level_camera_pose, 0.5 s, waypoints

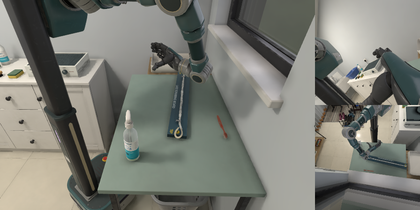R -32 295 762, -100 5 -4, -5 -22 97, 96, tips 16 -36 107, 21 130 107, 4 131 108, -13 131 105, -31 125 83. Base. Camera 638, 0 58 81, 100 1 0
R492574440400505496495478597096t500500500i500500500m500500500r500500500l500500500 B500500500

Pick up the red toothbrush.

Rt499500500i500500501m500499501r500499500 B557558554
